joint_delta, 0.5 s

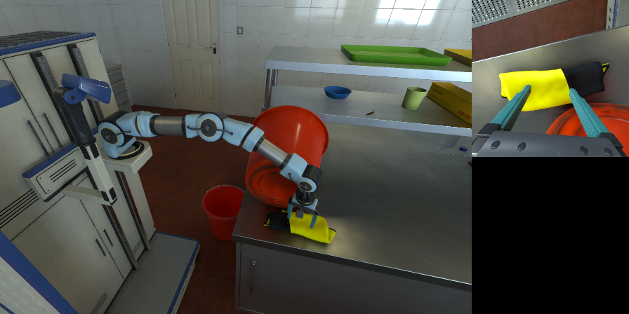R joints 89 75 -20 41 31 65 -90, 98 -877 861, 16 -5 -99, 30 95 0, 80. Torso joints 733. Camera -553 -766 1570, 81 19 -56, 23 -97 1

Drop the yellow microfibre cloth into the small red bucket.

R499504501499500497502500
